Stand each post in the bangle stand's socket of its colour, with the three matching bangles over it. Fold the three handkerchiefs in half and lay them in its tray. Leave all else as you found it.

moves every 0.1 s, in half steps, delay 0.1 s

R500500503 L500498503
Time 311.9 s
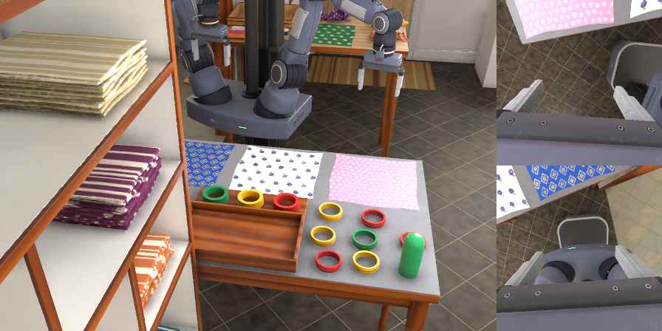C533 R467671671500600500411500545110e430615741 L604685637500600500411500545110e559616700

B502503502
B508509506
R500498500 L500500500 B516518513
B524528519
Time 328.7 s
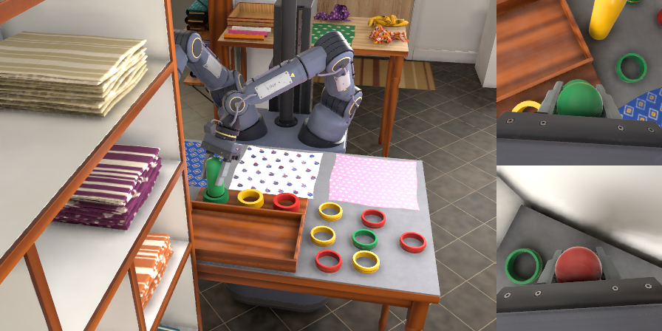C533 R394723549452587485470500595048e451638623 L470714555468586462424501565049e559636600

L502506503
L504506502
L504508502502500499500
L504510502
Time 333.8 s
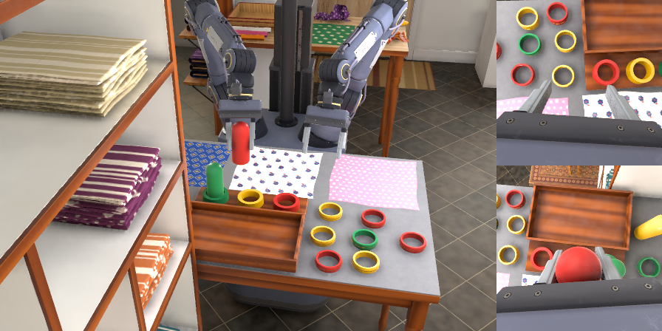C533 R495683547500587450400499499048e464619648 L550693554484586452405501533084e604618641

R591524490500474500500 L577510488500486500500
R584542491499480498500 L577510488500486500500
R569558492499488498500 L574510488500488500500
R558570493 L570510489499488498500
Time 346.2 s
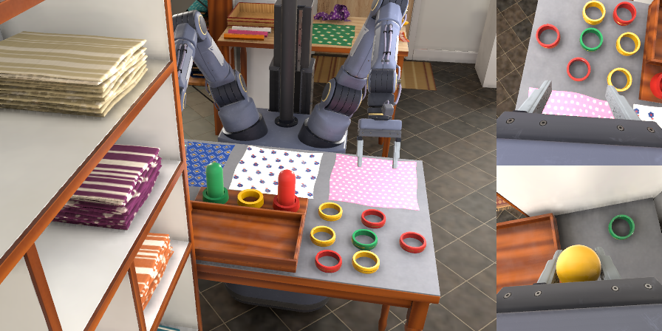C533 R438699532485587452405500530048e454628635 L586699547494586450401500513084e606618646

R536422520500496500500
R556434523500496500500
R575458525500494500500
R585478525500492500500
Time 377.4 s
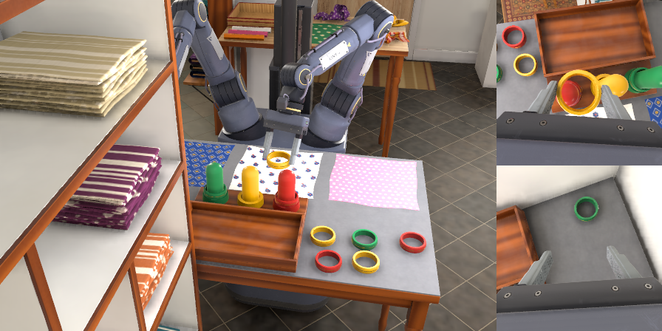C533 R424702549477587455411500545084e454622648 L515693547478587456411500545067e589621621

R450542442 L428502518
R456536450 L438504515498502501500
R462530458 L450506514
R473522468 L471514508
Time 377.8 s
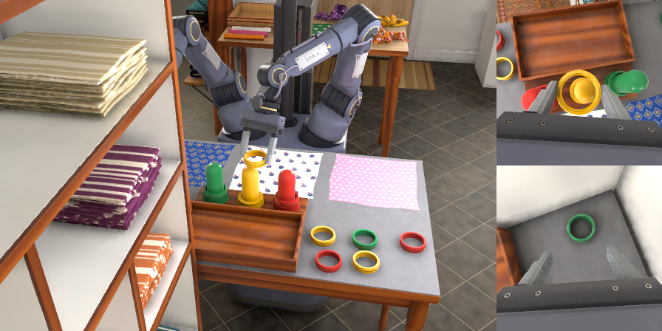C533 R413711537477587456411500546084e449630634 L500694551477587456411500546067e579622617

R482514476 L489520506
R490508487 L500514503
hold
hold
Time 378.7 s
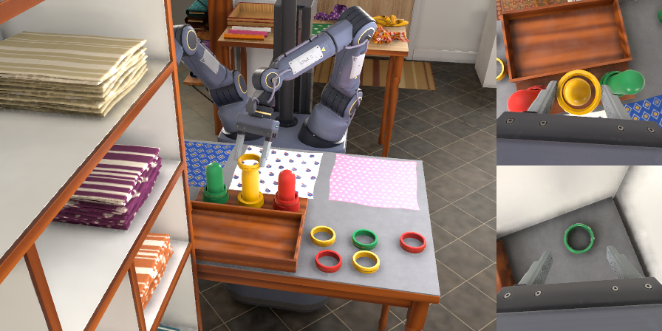C533 R410714532477587455411500546084e447636628 L498697551477587456411500546067e576623615

R500508497 L503510500
R500506497 L503510500
R499506498 L501510502
R499506496 L501510502
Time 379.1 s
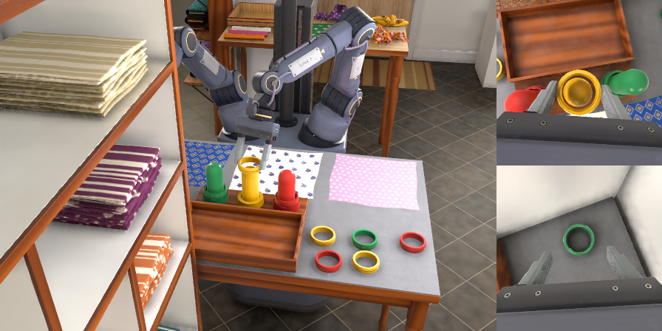C533 R409716532477587455411500546084e447637627 L498699551477587456411500546067e576623615

R499506496 L501510502
R500506497 L501510502
R499506498 L501510502
R499506498 L501510502
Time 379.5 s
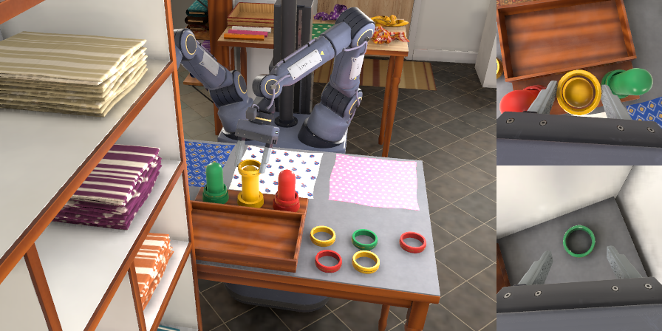C533 R409718531477587456411500546084e446638626 L498702551477587456411500546067e575623614

R499506496 L501510502
R500508497 L502510503
R500508497 L502510503
R499506498 L501510502
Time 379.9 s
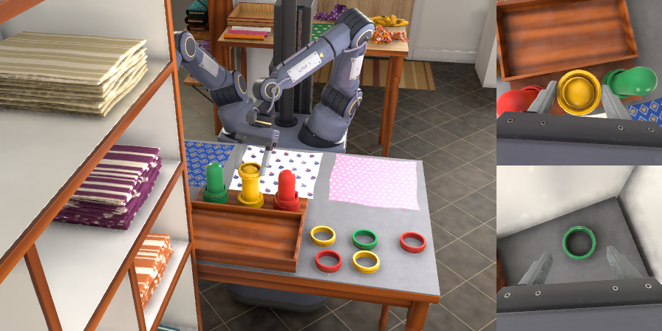C533 R408720530477587456411500546084e446639624 L498705551477587456411500546067e574624613

R498506497 L501510502
R498506497 L501510502
R500506497 L501510502
R500506497 L501510502
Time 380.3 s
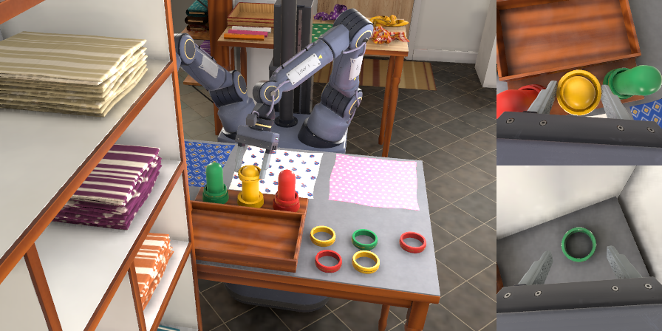C533 R408721529477587455411500546084e445640624 L498707551477587456411500546067e574624613

R500506497 L501510502
R500506497 L501510502
R500506497 L502510503
R498506497 L502510503
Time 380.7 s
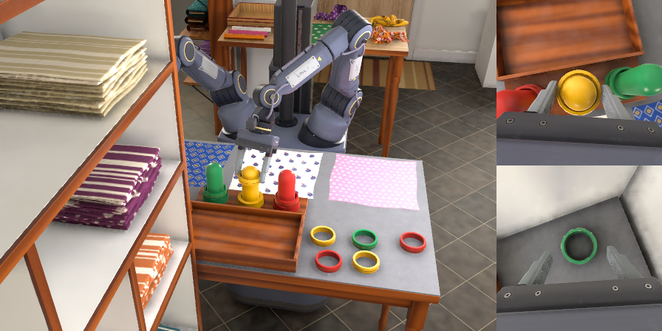C533 R407723528477587455411500546084e445642622 L498709551477587456411500546067e573624612

R498506497 L501510502
R500506497 L501510502
R500506497 L501510502
R499506498 L501510502
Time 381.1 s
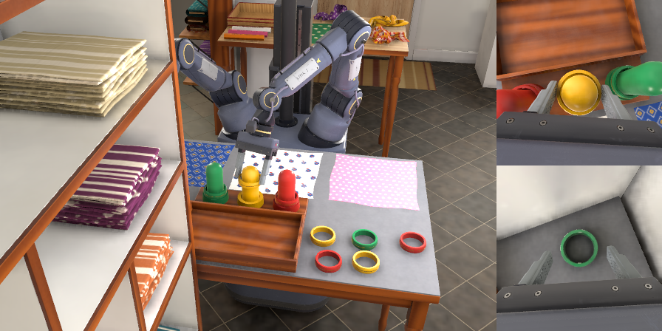C533 R407725527477587455411500546084e445643621 L498712551477587456411500546067e572625612

R498506497 L503510500
R499506498 L501510502
R500506497 L501510502
R500506497 L501510502
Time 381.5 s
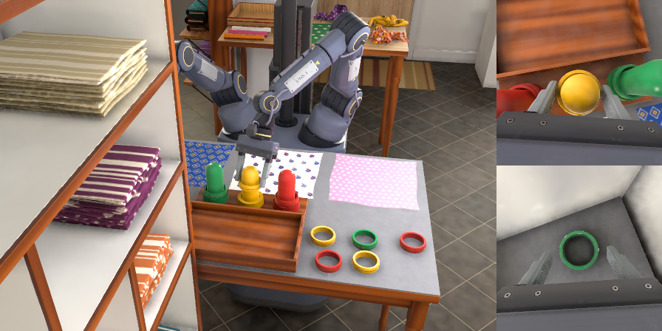C533 R406727526477587455411500546084e444645620 L498714551477587456411500546067e571625611

R499506496 L504510502
R498506497 L502510503
R499506498500498500500 L501510502
R499506498 L501510502
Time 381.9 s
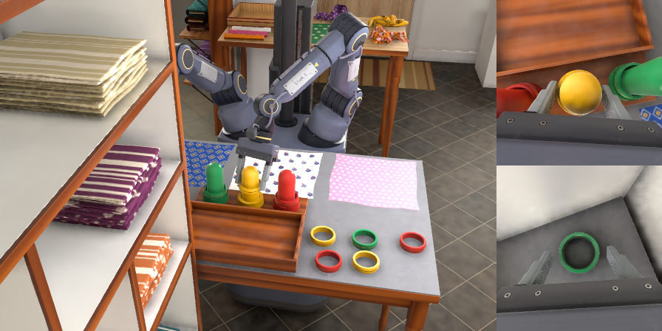C533 R406729525477587456411500546084e444646619 L498717551477587456411500546067e570625611

R500506497 L501510502
R500506497 L501510502
R500506497 L501510502
R499506496 L501510502
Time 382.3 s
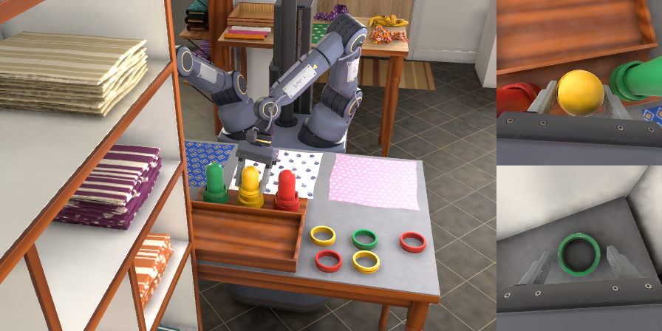C533 R405730524478587455411500545084e443648618 L498719551477587456411500546067e569626610

R499506496 L501510502
R499506498 L503510500
R500504500
hold
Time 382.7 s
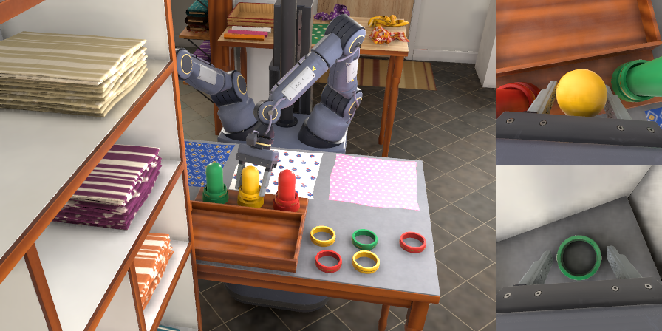C533 R405732523478587455411500545084e443649617 L498722551477587456411500546067e568627610

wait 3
L502498503500500500518
hold
L501500502
hold
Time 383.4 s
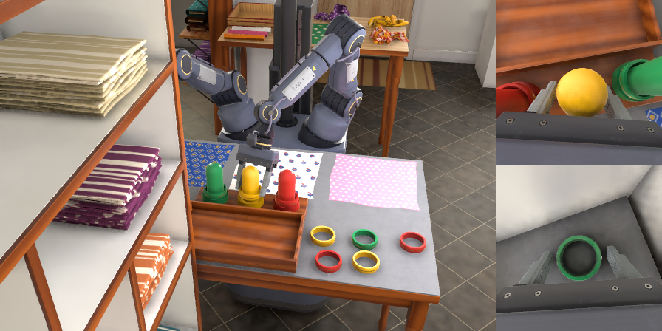C533 R405732523478587455411500545084e443649617 L498722551477587456411500546075e568627610

hold
L501498502
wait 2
R501498502500500500460
R501498502500500500460
R501498502500500500460
hold
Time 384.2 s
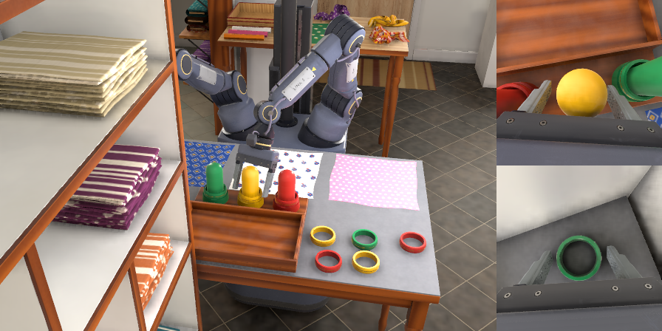C533 R405732523478587455411500545082e443650617 L498722551477587456411500546085e568627610

R501496502498500501460
R501498502498500501490
R503498500500500500490
R502498503500500500490
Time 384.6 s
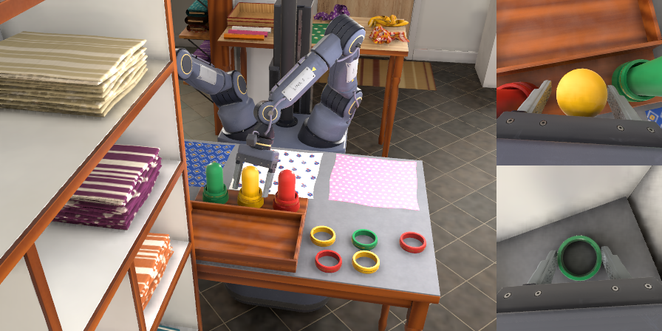C533 R405732523477586455411500545067e443649617 L498722551477587456411500546085e568627610

hold
hold
hold
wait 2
R503480500 L505480509
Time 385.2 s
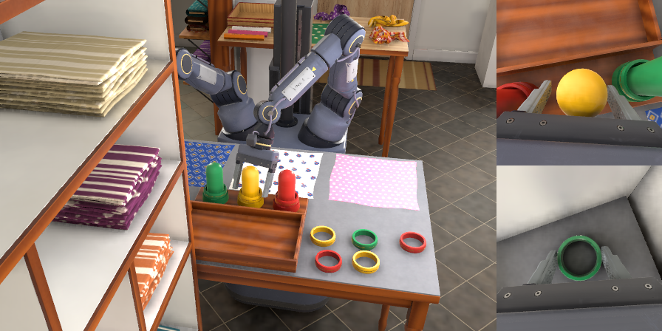C533 R405732523477586455411500545067e443649617 L498722551477587456411500546085e568627610

R503462500 L509458515
R504444502 L512438521e536484520
R508436507 L513430523
R522434518500496500500 L515420526
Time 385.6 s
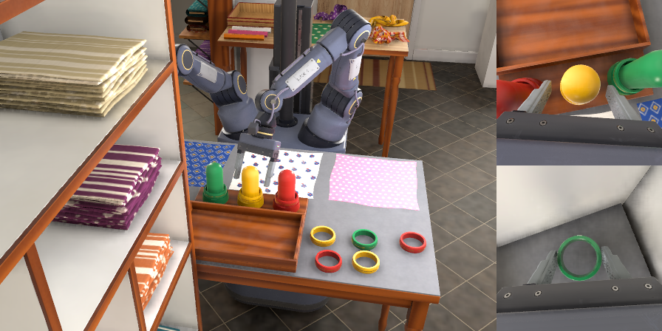C533 R405724523477586455411500545067e444647619 L499713554477587456411500546085e572624613

R537436535500494500500 L522414528500498500500
R551446546500492500500 L544426517500494500500
R558456551500490500500 L567446498500490500500
R559464553503490500500 L586472481500486500500
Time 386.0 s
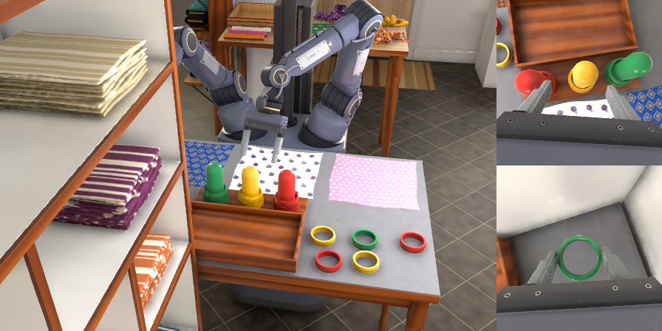C533 R413712531479586454409500541067e447637627 L506697558478587455410500543085e582620621

R560464555502490499500 L593490473500484500500
R560464555500490500500 L596498471500486500500
R560464555500490500500 L596496471500486500500
R563464555502490499500 L598496469500484500500
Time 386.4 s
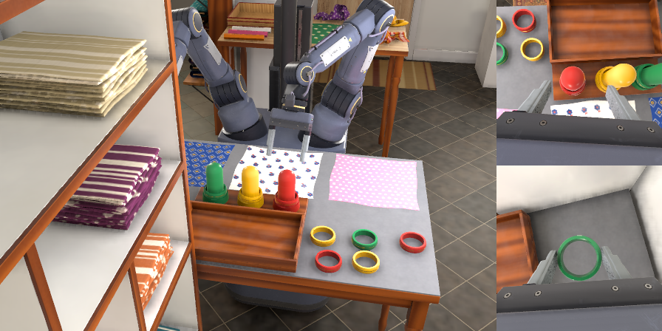C533 R427704543483586452406500533067e451625643 L528694552483587453405500532085e594618629

R563464555502490499500 L595498469500484500500
R560464555500490500500 L593500470500484500500
R561464552500490500500 L591502467499486498500
R567468547500490500500 L590510463499486498500
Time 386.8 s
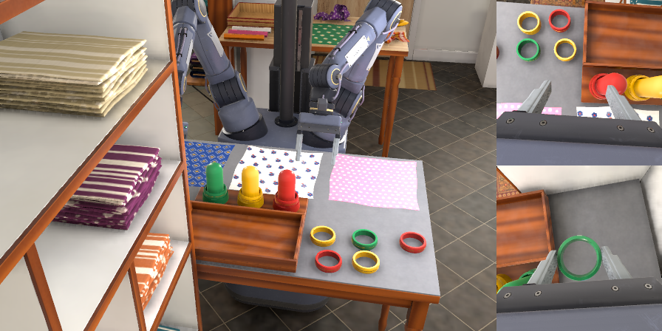C533 R439698553486586451404500527067e453620653 L545694546488587451403499523085e598618632

R574474536502492499500 L582520456500490500500
R580482521502494499500 L575534449500492500500
R585488508 L567544446
R583496496500498500500 L557550443
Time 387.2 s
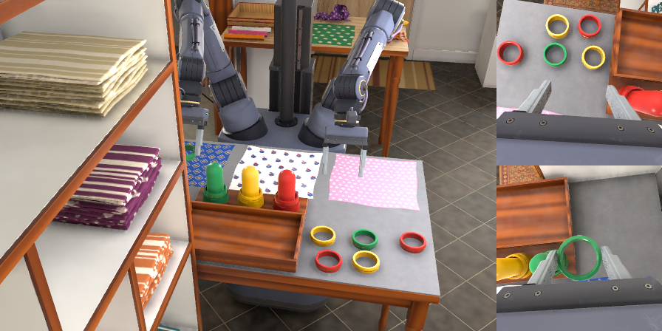C533 R455693559489586451402500522067e455617662 L562700535492587451401500516085e600619630

R575500489 L549550446
R564504488 L542546452
R551506491 L533538461
R532514495 L525528470
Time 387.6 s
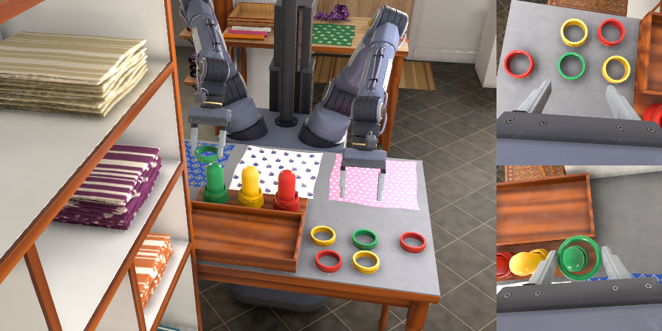C533 R470693557489587451402500522067e459617659 L572710524492587451401500516085e600623620

R513520500 L518518478
R502514503 L509508488
L503502498
hold
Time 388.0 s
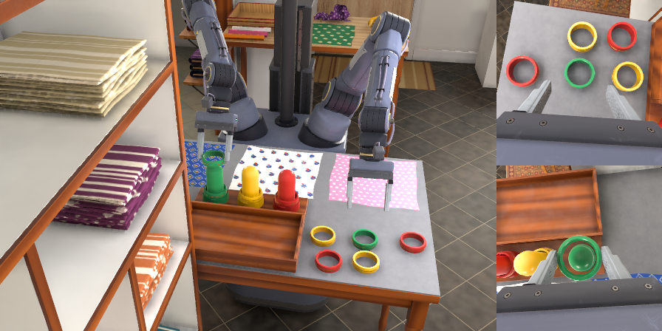C533 R473696556489586451402500522067e461617656 L575714520492587451401500516085e601626615

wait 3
R498502501 L498500501
R497506502 L499504498
R497510502 L500508497
R500510503 L500508497
